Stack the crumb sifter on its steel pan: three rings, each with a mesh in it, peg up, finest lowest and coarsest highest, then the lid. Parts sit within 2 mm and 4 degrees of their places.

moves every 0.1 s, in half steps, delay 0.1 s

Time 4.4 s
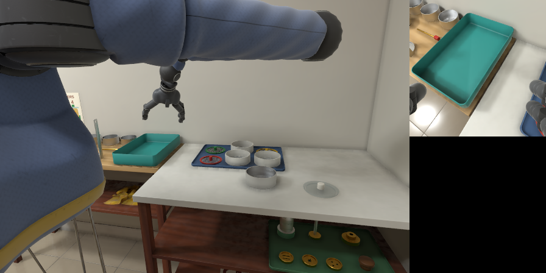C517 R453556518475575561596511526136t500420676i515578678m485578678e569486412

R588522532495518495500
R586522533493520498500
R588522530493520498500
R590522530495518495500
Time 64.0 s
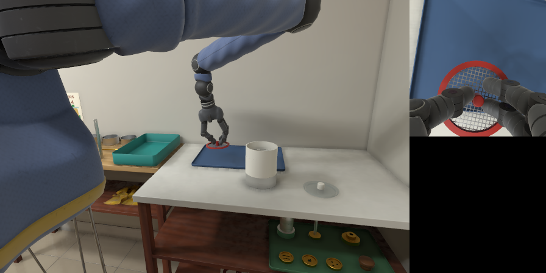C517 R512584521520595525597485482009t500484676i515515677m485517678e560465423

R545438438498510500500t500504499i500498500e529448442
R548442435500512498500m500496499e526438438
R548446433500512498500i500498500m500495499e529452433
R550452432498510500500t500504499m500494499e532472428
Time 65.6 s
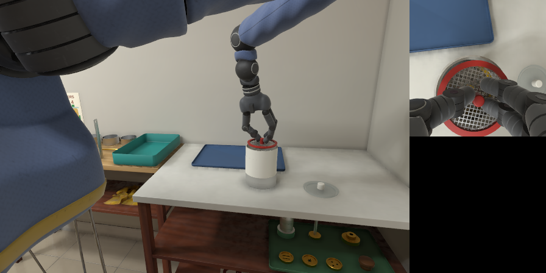C517 R551568471525595518589484457007t500485676i515512677m485517679e583448371

hold
Rm500496498
hold
Rm500496499
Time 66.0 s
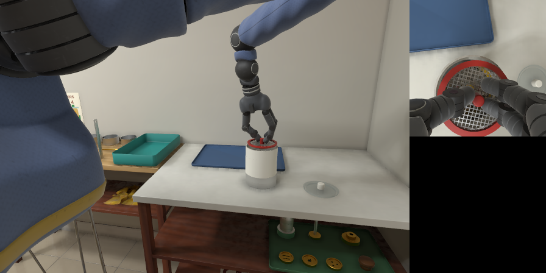C517 R551568471526595518589484457007t500485676i515513677m485516679e583448371

Rt500503499
R497498503
R496502509
R496504509
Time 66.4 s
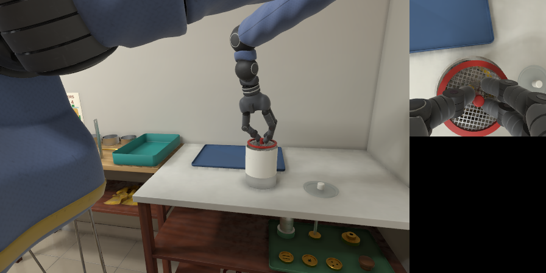C517 R551568472526595518589484457007t500485676i515513677m485516679e583448371

R497506505
R498508500
R498512499
R498518499502500500500
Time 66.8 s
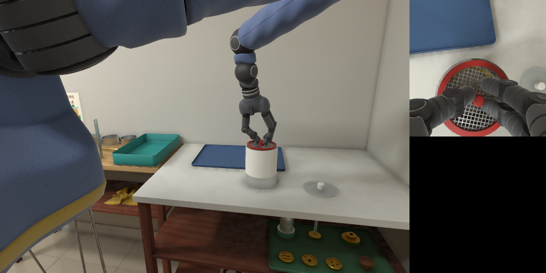C517 R551571473526595518589484457007t500485676i515513677m485516679e582449373

R498526499
R498528499
R496524499
R496516499
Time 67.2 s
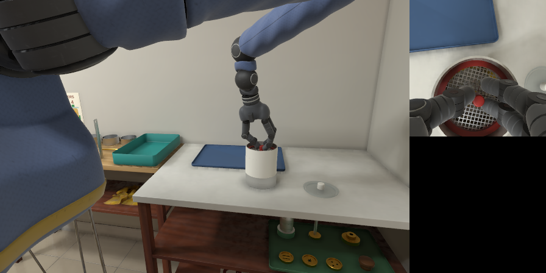C517 R551577473526595518589484457007t500485676i515513677m485516679e583453374

hold
hold
hold
Rt500501499m500498499
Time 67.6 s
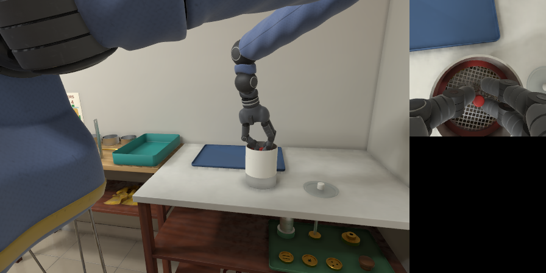C517 R551579473526595518589484457007t500485676i515513677m485516679e583454374

Rt500499500m500499500
Rt500498500i500502500m500502500
Rt500497500i500503500m500503500
Rt500497500i500503500m500504500
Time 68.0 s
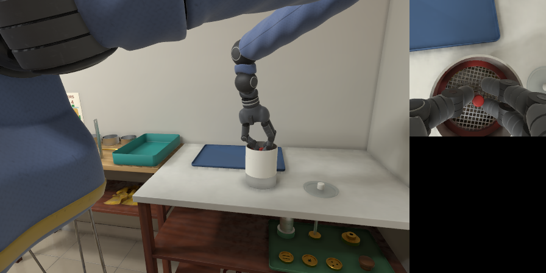C517 R551579473526595518589484457010t500483676i515514677m485518679e583454374

hold
Rt500498500i500502500m500501499
Ri500502501m500499499
R498490499i500502501
R498478499i500502501e499492496
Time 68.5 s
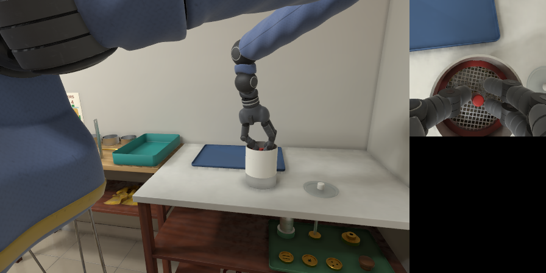C517 R551579473526595518589484457016t500480676i515517677m485520678e583454374

R498468499e498484492
R496462499
R496462499
R498468500
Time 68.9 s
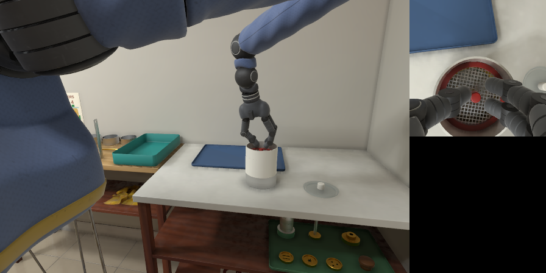C517 R551573473526595519589485457017t500480676i515519678m485520678e583451373

R498478500
hold
hold
hold
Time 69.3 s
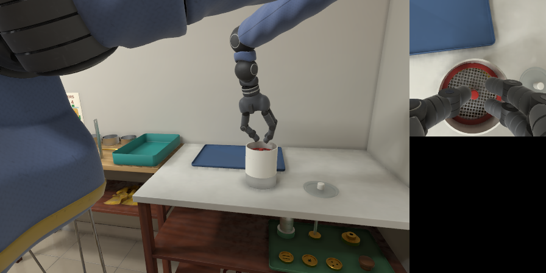C517 R551569473526595518589484457017t500480676i515519678m485520678e583449372

R514486490502504500500t500493500i500507500m500506500
R537478481501508498500
R559482471503510495500e513504450
R574494466505512495500e516514439
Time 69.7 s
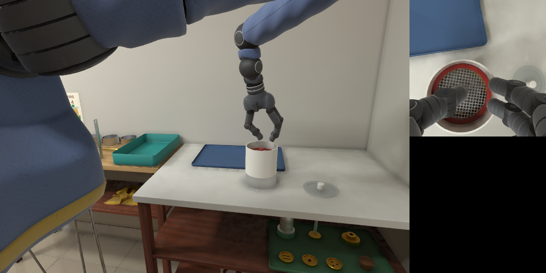C517 R557566470527594518587484453028t500474676i515524678m485524678e584449368

R577510463505512495500e517524436
R575526463503512495500e515530445
R572536466503510495500e514538449
R568546467505510495500e513540452
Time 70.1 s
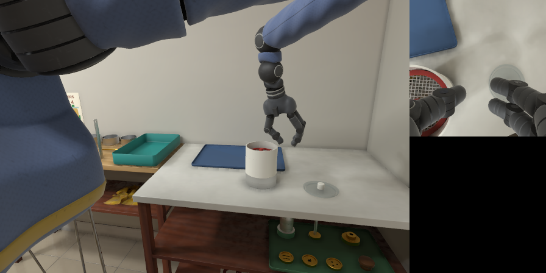C517 R575570463532593519582483445030t500473676i515526678m485526678e587453355

R564552468505512495500e511536458
R561556471505512495500
R557560472505512495500
R554562475505510495500
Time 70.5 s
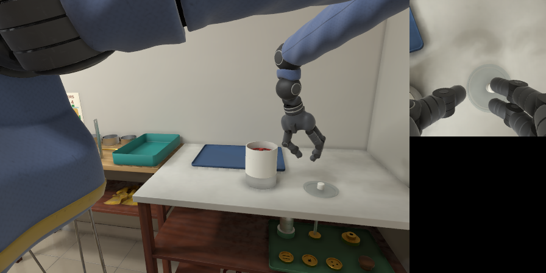C517 R590583456536591518576482438030t500473676i515526678m485526678e589460346

R548562476505510495500e508556473
R540556480505510495500e507558478
R529544485505510495500e504548485
R516530490503506497500e502540483
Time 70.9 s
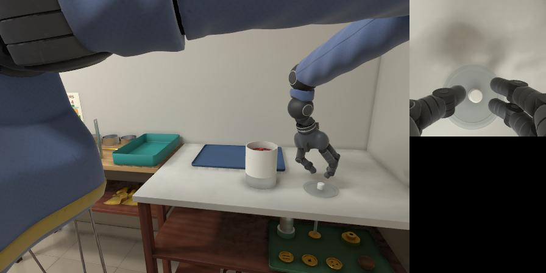C517 R601597452541590518570482431030t500473676i515526678m485526678e591471342

R505512495e503530489
R500500498501502498500
hold
hold
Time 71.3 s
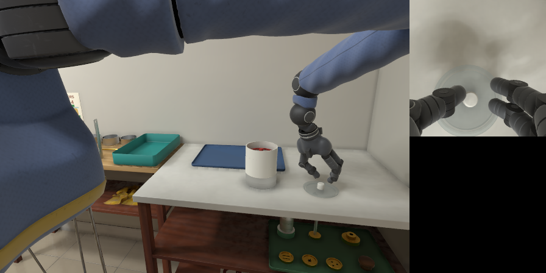C517 R603600451542589518568482429030t500473676i515526678m485526678e591476340

R498504500
R498514500
R496522501
R496524501
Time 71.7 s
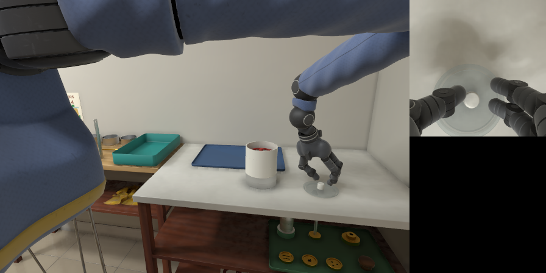C517 R603603451542589518568482429030t500473676i515526678m485526678e591477340

R496520499
R498514499
R498506499
Rt500499501
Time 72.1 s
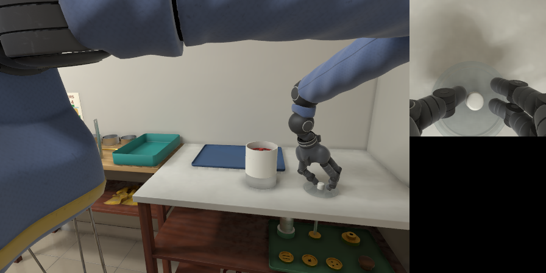C517 R603607451542589518568482429029t500474676i515526678m485526678e591479342

hold
Rt500498501
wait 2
R500504498t500497502
hold
Rt500496502
hold
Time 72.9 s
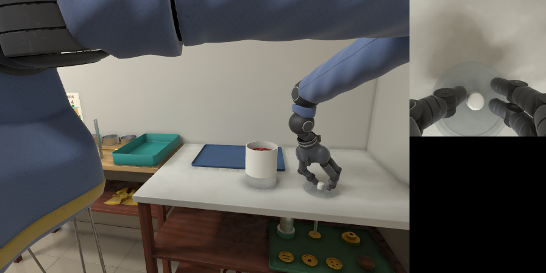C517 R603607451542589519568483429028t500475676i515526678m485526678e591479341

hold
Rt500504501i500495500m500495500
Rt500504500
Rt500505500i500495500m500495500
Rt500501500i500499500m500499500
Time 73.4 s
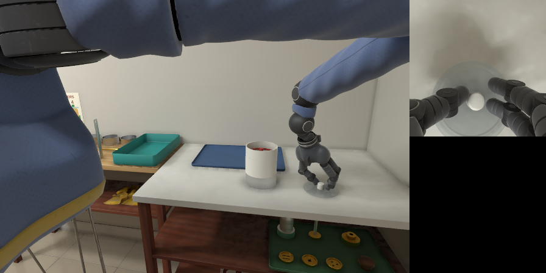C517 R602607452542589519568483429021t500478676i515522678m485522678e591479341

Rt500502499i500498499m500498499
Rt500504498i500497498m500496498
R499502496t500506498i500496498m500495498
hold
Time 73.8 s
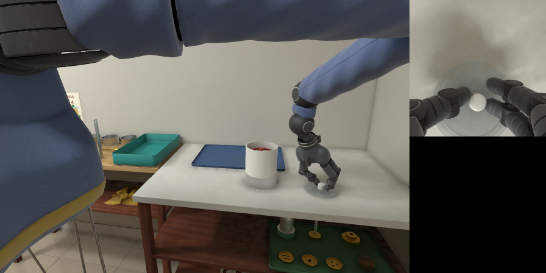C517 R603608451542589519568483429016t500481675i515519677m485520677e591479341

R497492497498498500500i500498500
R497480497i500498500m500495499
R498456499500496498500t500503500
R498432500500494498500t500501500i500501501m500497499e500478482
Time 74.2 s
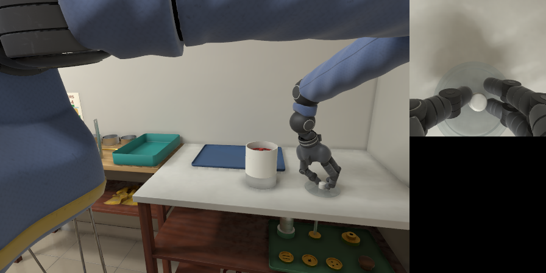C517 R603605451541589518569482430014t500482675i515516676m485520678e591479340

R492416502500492500500i500502501e499468478
R488404503498492500500
R483402504498492499500t500503499i500500499m500496499
R475406508498492499500t500504499m500495499
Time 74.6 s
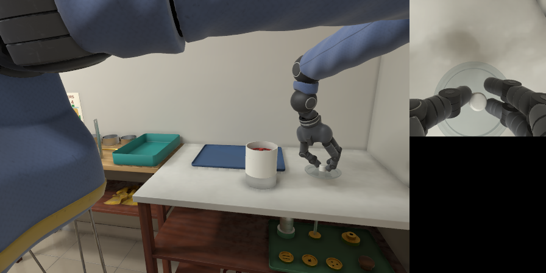C517 R601587451541589521573482435015t500481676i515517677m485520678e591472335

R464410515498492500500i500498499
R453416520498492500500t500505498m500494498
R438428525498492499500e497466530
R425442530498494499500t500506498i500498500m500493498e495464548
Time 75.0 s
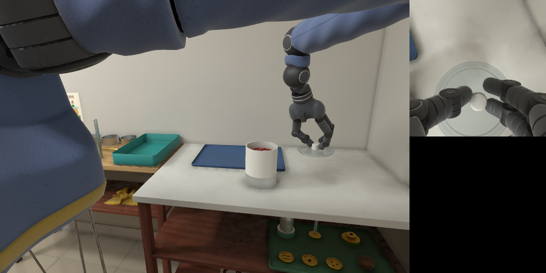C517 R593568455539589523578481440014t500482676i515516676m485520678e591467334

R416460537498494499500e495468557
R410478538498492500500e489454566
R410492538498492500500e487458573
R410500536500492500500m500492497e485474576
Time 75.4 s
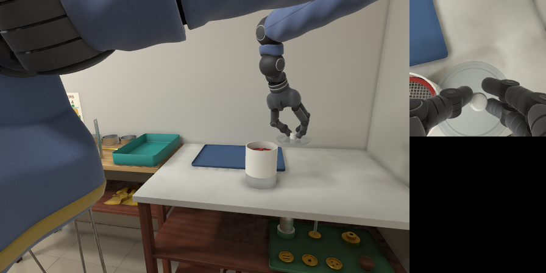C517 R575561463539589525581480445012t500482676i515514676m485521678e589457347

R413510533500492500500t500504499m500493498e488488569
R419514532500492500500t500503499i500501501
R432514527498492500500t500501500i500503501m500495499
R453510520498494500500
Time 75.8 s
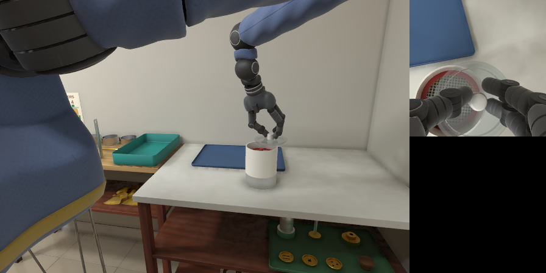C517 R557564470538589526584479450013t500482676i515515676m485520678e585452365

R471504509500496500500
R486500501
Rm500496499
hold
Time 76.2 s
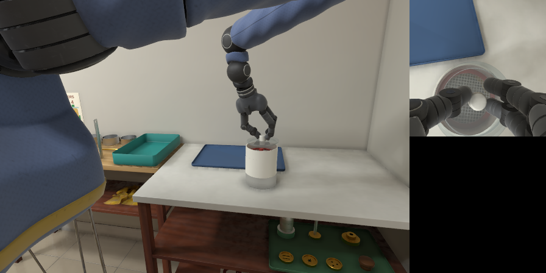C517 R552566472537589527585479452015t500481676i515517677m485520678e584452371

hold
hold
R494498501500500502500
R495500503503500503500
R494502501
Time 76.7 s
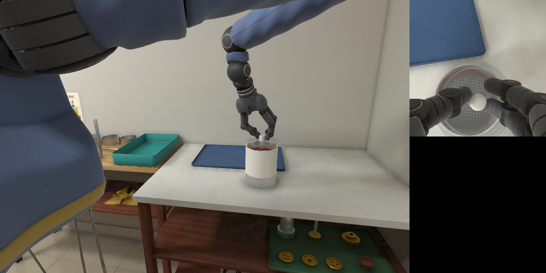C517 R551566472537589527585480452015t500481676i515517677m485520679e584452371

R494504501500500502500
R494506501
R496506501
R498506499
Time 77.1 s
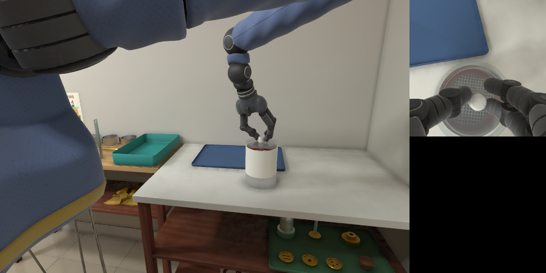C517 R551567473535589528585481452015t500481676i515517677m485520679e584454371

R498506499
R498506499
R498506499
R498504499
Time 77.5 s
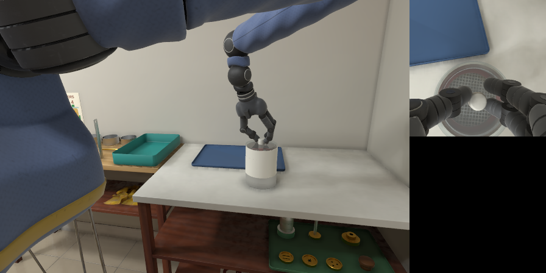C517 R551569473535589528585481451015t500481676i515517677m485520679e584455371

hold
hold
hold
Rt500501499m500498499
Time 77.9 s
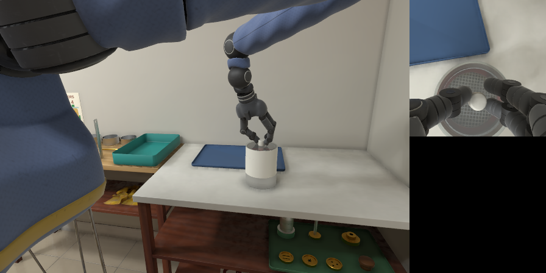C517 R551570473535589528585482451015t500481676i515517677m485520679e584455371

Rt500501500m500501500
Rt500498500i500502500m500502500
Rt500497500i500503500m500503500
Rt500496500i500503500m500503500
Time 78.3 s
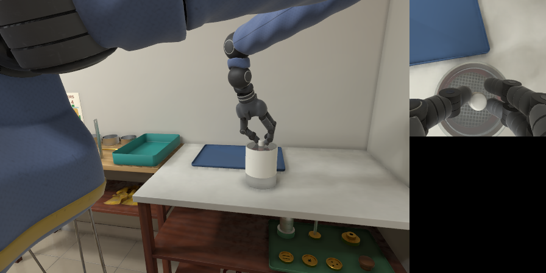C517 R551570473535589528585482451017t500480676i515518677m485522679e584455371

Rm500502500
Rt500498500i500503501m500500499
hold
R498490499t500499500e502496491
R498478499t500499500e502492489
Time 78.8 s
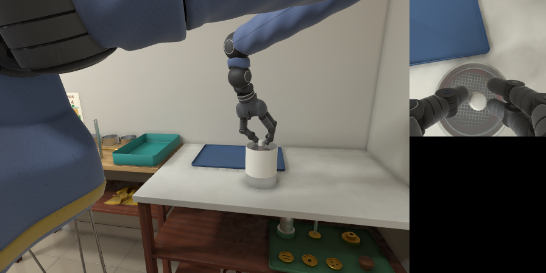C517 R551570473535589528585482451023t500476676i515521678m485523678e584455371

R496466499e501488487
R496460499i500501500e501484485
R496458499e497474488
R496462501500500500500e494462491
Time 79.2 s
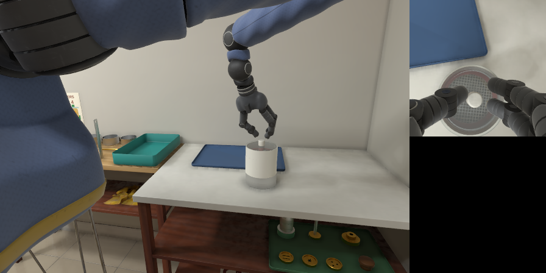C517 R551563473535589528586482451024t500476676i515522678m485523678e584452369

R496474501e493466496
R498488499e497488497
R498496499e501502496
hold
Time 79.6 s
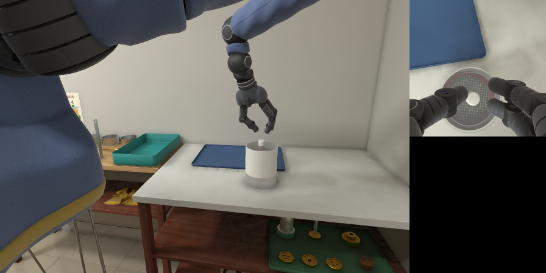C517 R551559473535589528586482451025t500476676i515523678m485523678e582445369

hold
R486474491t500491500i500509500m500509500
R475452483t500483500i500518500m500517500
R468436477t500484500
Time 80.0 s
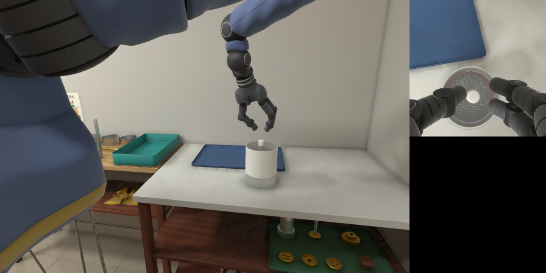C517 R550556472535589528586482452034t500471676i515527678m485528678e582444368

R465428474e491460481
R465432475m500504500e483436481
R468440479e473422484
R476456485e476438487
